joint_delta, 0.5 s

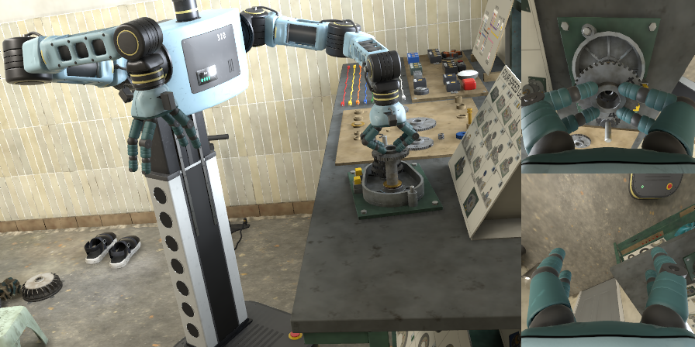R joints 8 108 2 106 -70 94 106, 389 -439 314, 0 0 -100, 0 100 0, 112, tips 19 -66 131, 19 66 131, -19 66 131, -19 -66 131. L joints 78 19 -84 66 -101 87 -97, 567 101 122, 0 0 -100, -80 -60 0, 22, tips 19 19 107, 19 -19 108, -19 -18 108, -19 19 108. Torso joints 778. Base. Camera 1254 -1115 677, -63 68 -37, 76 62 -16

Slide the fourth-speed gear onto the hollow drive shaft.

R502499498501499500500500 L492499496496495490498485t500489493i500517488m500516488r500484488 B500500500
